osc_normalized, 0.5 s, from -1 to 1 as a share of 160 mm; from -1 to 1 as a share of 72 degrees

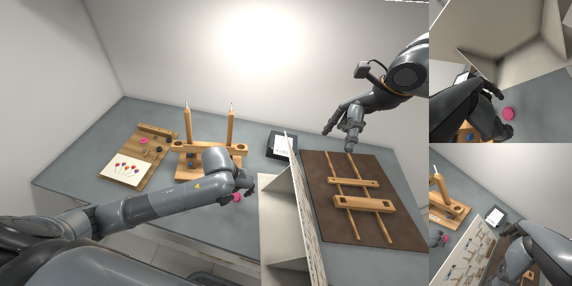R 523 -191 336, -46 8 -88, 89 6 -46, 70, tips 17 -13 122, 29 103 124, 6 44 75, -13 40 67. L 419 33 91, -2 17 -99, -53 84 16, 36, tips 17 -11 124, 27 -82 125, 6 -44 75, -13 -40 67. Base. Head 17 49. Camera 124 23 684, 63 19 -75, 29 -96 0

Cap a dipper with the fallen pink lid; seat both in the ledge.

[0.000, 0.000, 0.000, 0.000, 0.000, 0.000, -0.46, 0.000, 0.000, 0.000, 0.000, 0.000, 0.000, 0.000, 0.000, 0.000, 0.000, 0.000, 0.000, 0.081, -0.033, -0.071, -0.076, 0.043, -0.355, 0.24, 0.000, 0.000, 0.000, 0.000, 0.000, 0.000, 0.000, 0.000, 0.000, 0.000, 0.000, 0.000, 0.000, 0.000, 0.000, 0.000, 0.000]
